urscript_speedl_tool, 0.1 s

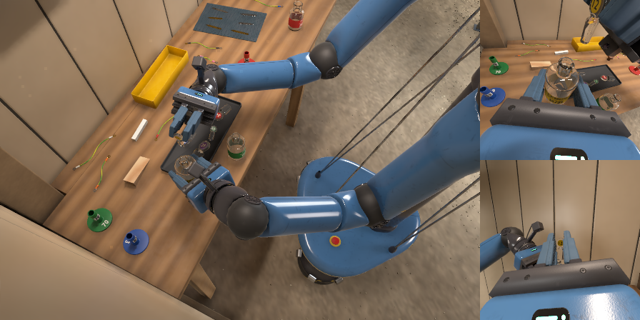R -131 537 361, -21 -34 -92, -94 -17 28, 17. L -136 647 331, -62 42 66, 73 1 68, 52. Base. Camera 801, -2 88 48, 100 2 0

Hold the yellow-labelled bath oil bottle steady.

speedl(in_tool([-0.045, -0.038, 0.045, 0.12, 0.44, -0.11]), a=5) # right
rq_move(255) # right
speedl(in_tool([0.000, 0.000, 0.000, 0.00, 0.00, 0.00]), a=5) # left
rq_move(139) # left
set_base([0.000, 0.000, 0.00])
